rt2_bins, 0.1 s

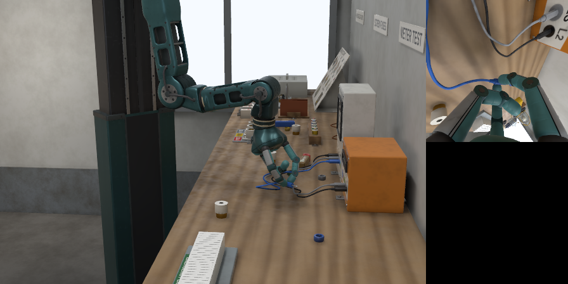R 422 161 925, 56 5 -82, 83 1 56, 19, tips 0 29 105, 10 6 149, -11 6 149. Base. Camera 1477 -752 1398, -81 53 -25, 55 83 -2

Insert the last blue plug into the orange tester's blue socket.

0 125 140 129 128 126 141 228 128 128 128 128 128 128 128 128 128 128 128 128
